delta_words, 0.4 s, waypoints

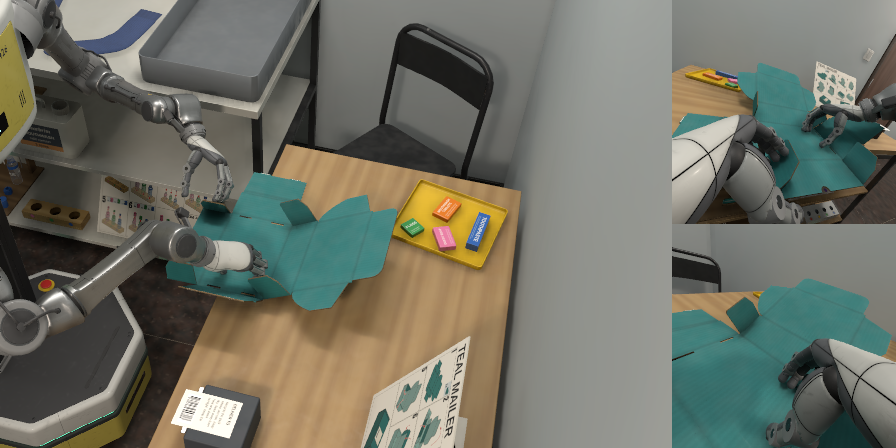R -153 1354 1164, 3 94 34, 100 -6 7, 55, tips 13 15 134, 25 86 136, 6 87 135, -11 87 131. L -261 1321 1365, -19 58 -79, -96 4 26, 66, tips 12 -10 134, 25 -92 136, 7 -92 135, -11 -92 131. Base. Camera 2137, 4 72 70, 100 -5 0

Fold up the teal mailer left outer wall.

R left 1 down 11 tipaway 0 open 1t500499500i500500500m500499500r500502501 L right 31 down 4 away 82 tipnear 6 ccw 7 tipleft 4 open 1t500501500i500500500m500500500r500500500 B500500500
